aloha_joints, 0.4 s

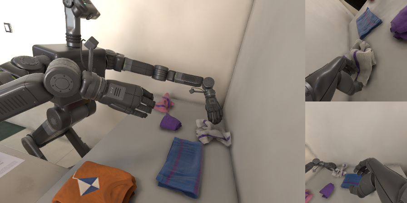R joints 70 64 -44 114 -84 49 -123, 487 -154 1102, -2 82 -57, 99 9 9, 40, tips 15 19 124, 21 74 126, 4 74 126, -13 74 122, -28 76 109. L joints 80 36 -65 32 107 -67 -85, 676 364 844, 22 6 -97, -41 91 -4, 34, tips 15 -22 124, 21 -71 125, 4 -72 125, -13 -72 122, -27 -75 109. Torso joints 240. Base. Camera 715 -563 1304, -38 83 -40, 89 45 9
[1.396, 0.631, -1.141, 0.560, 1.864, -1.163, -1.481, 0.36, 0.015, -0.022, 0.124, 0.021, -0.071, 0.125, 0.004, -0.072, 0.125, -0.013, -0.072, 0.122, -0.027, -0.075, 0.109, 1.223, 1.125, -0.774, 1.993, -1.468, 0.855, -2.151, 0.42, 0.015, 0.019, 0.124, 0.021, 0.074, 0.126, 0.004, 0.074, 0.126, -0.013, 0.074, 0.122, -0.028, 0.076, 0.109, 0.240, 0.000, 0.000, 0.000]

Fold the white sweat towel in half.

[1.413, 0.552, -1.125, 0.388, 1.879, -1.222, -1.605, 0.35, 0.015, -0.022, 0.124, 0.021, -0.071, 0.125, 0.004, -0.072, 0.125, -0.013, -0.073, 0.122, -0.027, -0.074, 0.109, 1.223, 1.126, -0.774, 1.993, -1.467, 0.855, -2.151, 0.42, 0.015, 0.020, 0.124, 0.021, 0.074, 0.126, 0.004, 0.074, 0.125, -0.013, 0.075, 0.122, -0.028, 0.076, 0.109, 0.240, 0.000, 0.000, 0.000]
